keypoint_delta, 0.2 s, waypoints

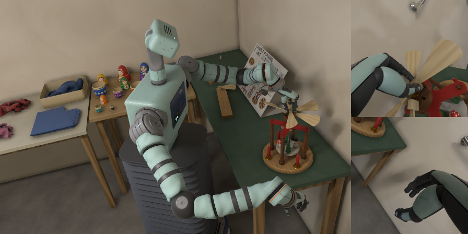R 269 955 707, 0 100 0, 90 0 43, 35, tips 12 15 104, 18 63 106, 4 63 105. L 365 811 1102, 4 100 -5, -94 5 34, 1, tips 15 -30 105, 13 -49 105, 6 -38 52. Base. Camera 1897, -9 57 82, 99 16 0

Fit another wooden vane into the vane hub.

R500500500505500502497500498t500500500i500500500m500500500 L501497500504500499496500502t500489497i502511496m500500500 B500500500
